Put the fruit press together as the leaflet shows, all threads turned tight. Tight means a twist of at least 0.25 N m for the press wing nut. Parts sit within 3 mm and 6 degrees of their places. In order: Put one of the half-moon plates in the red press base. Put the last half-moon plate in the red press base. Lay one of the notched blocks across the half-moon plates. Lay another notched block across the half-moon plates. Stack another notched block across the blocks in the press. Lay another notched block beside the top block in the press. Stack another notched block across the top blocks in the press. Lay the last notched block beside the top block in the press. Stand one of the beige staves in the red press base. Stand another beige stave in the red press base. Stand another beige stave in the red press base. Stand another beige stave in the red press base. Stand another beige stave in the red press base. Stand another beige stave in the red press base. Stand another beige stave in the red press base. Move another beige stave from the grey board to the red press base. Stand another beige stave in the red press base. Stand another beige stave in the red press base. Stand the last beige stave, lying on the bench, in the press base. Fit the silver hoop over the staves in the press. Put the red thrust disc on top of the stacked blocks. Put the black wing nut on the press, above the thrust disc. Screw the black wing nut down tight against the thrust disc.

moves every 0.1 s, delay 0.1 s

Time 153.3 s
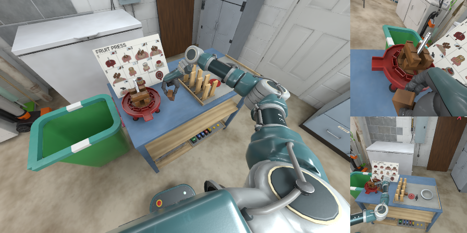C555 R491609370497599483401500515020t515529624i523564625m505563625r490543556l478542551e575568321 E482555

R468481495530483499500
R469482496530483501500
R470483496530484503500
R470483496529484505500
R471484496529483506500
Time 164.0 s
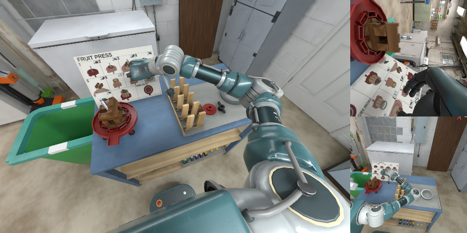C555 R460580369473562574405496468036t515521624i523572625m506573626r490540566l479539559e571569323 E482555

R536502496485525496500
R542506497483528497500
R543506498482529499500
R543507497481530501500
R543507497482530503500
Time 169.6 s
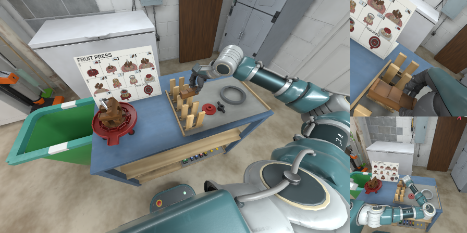C554 R521594363489599496462500593020t515529624i524564625m506565625r490543556l478541551e605561295 E482555

R434478489500477500500
R432481489500477500500
R432482489500477500500
R433483488500477500500
R433483488500478500500
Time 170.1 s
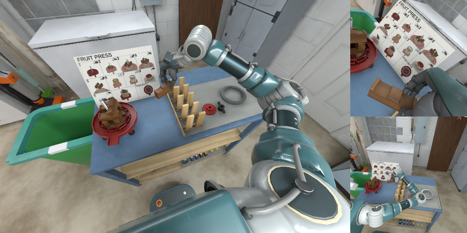C555 R488584358492599491429500571020t515529624i524564625m506565625r490543556l478541551e584566316 E482555

R433482488500478501500
R432482488500477501500e441492523
R433483488500477501500
R433482488501477500500
R433483488501478500500
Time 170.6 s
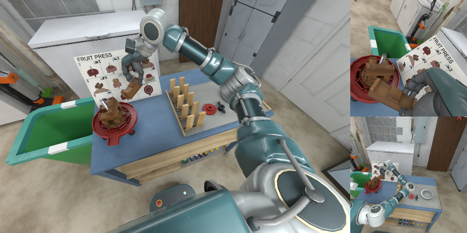C555 R455575353496599488407500537020t515529624i524564625m506565625r490543556l478541551e553564330 E482555

R433482488500478501500
R433484488500478501500
R433490488501477501500
R435500488501478500500e427479482
R447519490500482500500e445482482
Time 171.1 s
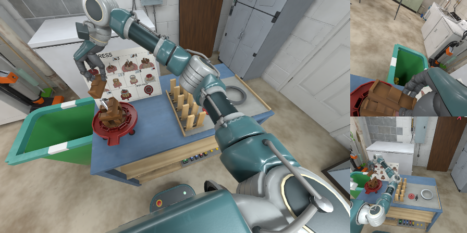C555 R421569348501599488400500497020t515529624i524564625m506565625r490543556l478541551e517555330 E482555

R462535493500488501500e465492486
R481547497501494501500e487504494
R493550499501497501500e499509499
R500546500e505509502
R501535500e503505502
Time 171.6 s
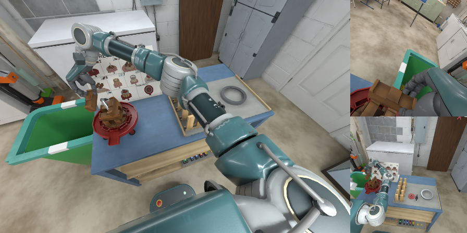C555 R407589346503599488402500480020t515529624i524564625m506565625r490543556l478541551e501552325 E482555

R501520499e502502501
hold
R501500499
hold
R501500499499501500500
R506504500496502500500
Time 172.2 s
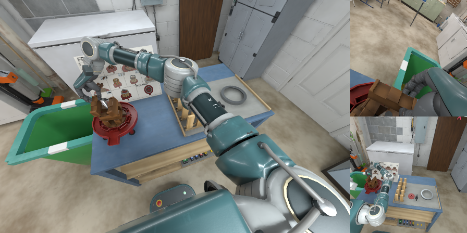C555 R407595346502599488402500480020t515529624i524564625m506565625r490543556l478541551e503553326 E482555

R510507502494503500500e505504503
R511509503494503500500
R507508502496503500500
R503510499
R501510498499500500500
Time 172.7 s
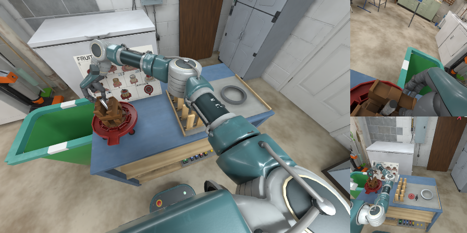C555 R410598348501598480401498485020t515529624i524564625m506565625r490543556l478541551e506554327 E482555

R500507498
hold
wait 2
R500500499t502516496i498492498m500493498
Rt500499500i500499500m500499500
R499499499i500501500m500501500
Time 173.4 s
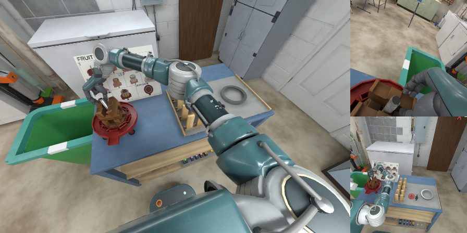C555 R410601348501598479401498485020t514529624i524564625m506565625r490543556l478541551e506556327 E482555

R500498499t500499500i500502500m500502500
R500490499t500499500i500502500m500502500
R500481499t500498500i500503500m500503500
R500476499t500497500i500503500m500503500
R500479498m500502500r500499502l500499502
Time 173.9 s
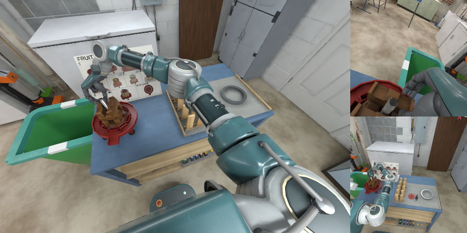C555 R410597348501598479401498485026t514526624i524567626m506568625r490543556l478541551e506554327 E482555

R500487498t501499500r500498506l500498505
Rr500499504
R500499499r500497504
Rr500498504l501500502
Ri500501500m501500500r500500502
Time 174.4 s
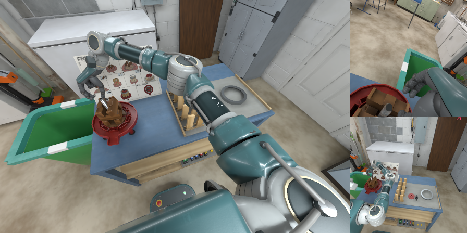C555 R410592348501598479401498485031t515524624i524569626m506570625r490541561l478539555e505552327 E482555

Rt515506500i501513501m501505502r500501501l501500502
Rt540525492i502538496m501523504r500500515l500499507
Rt550545477i502560482m499557496r496521548l497506531
Rt536559461i501556474m498571480r492570552l488540546
Rt502559455i500535477m498551479r492599520l477574526
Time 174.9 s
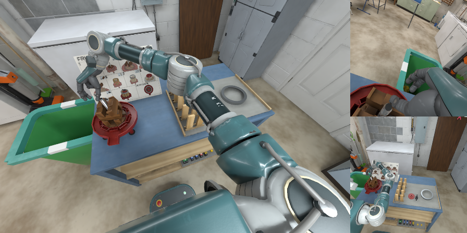C555 R410592348501598479401498485041t553546618i526607622m507596630r490540583l481539568e505551327 E482555

Rt488538471i500514487r496579490l482571500
Rt491515489i500503497m499509492l493538489
Rt497500501i501496504m499497502r501510492l500513491
Rt497492510i502490510m500450520r501480512l501496503
Rt488486515i502479516m501402499r505424512l509458512
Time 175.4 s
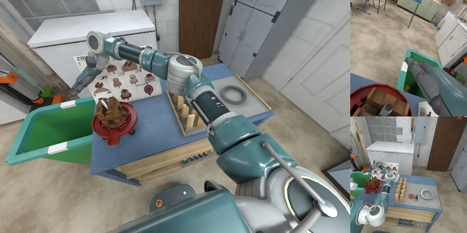C555 R410592348501598479401498485029t561600576i527640601m504649607r483640603l458615593e505552327 E482555

Rt478482515i502476516m501405457r507400474l517425491
Rt475486509m500444441r506427441l517432460
Rt482494503i500491505m500486462l515468452
Ri500496502m500499488l506496472
Rt491495499i500496501m500500494r500501494l500500493
